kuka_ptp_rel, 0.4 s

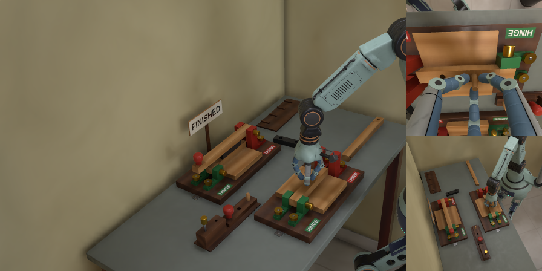R joints -1 3 122 0 42 -23, 363 9 109, 3 0 -100, 91 41 3, 21, tips 0 -18 146, 16 9 146, -16 9 146. Torso joints 181. Base. Camera 517 1391 1150, 11 -85 -52, -99 -7 -9

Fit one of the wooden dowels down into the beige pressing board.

PTP_REL {A1 -0.06, A2 -0.89, A3 -1.88, A4 -0.01, A5 3.92, A6 0.07}
GRIP(21.9)
SET_thumb({thumb_x 0.0, thumb_y 0.3, thumb_z 0.9})
